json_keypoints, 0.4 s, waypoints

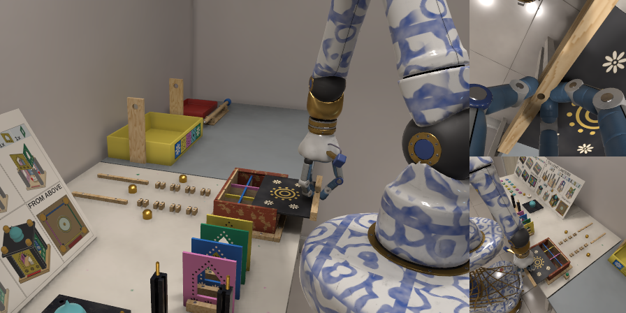R 306 -205 855, -1 0 -100, 96 28 -1, 9, tips 0 -18 145, 7 6 142, -7 6 142. Base. Camera 38 641 1273, 46 -81 -36, -86 -51 4
{"arm": {"points": [306.4, -204.8, 975.0, 292.0, -208.6, 855.1, 319.3, -200.6, 855.0], "thumb": [0.0, -18.4, 145.2], "index": [7.3, 5.7, 142.4], "middle": [-7.1, 5.7, 142.4]}, "base": [0.0, 0.0, 0.000]}

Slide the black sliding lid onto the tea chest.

{"arm": {"points": [354.0, -188.6, 976.2, 345.2, -191.2, 856.2, 364.4, -185.6, 856.3], "thumb": [0.0, 2.5, 133.3], "index": [6.6, -7.4, 138.2], "middle": [-6.9, -7.4, 138.2]}}
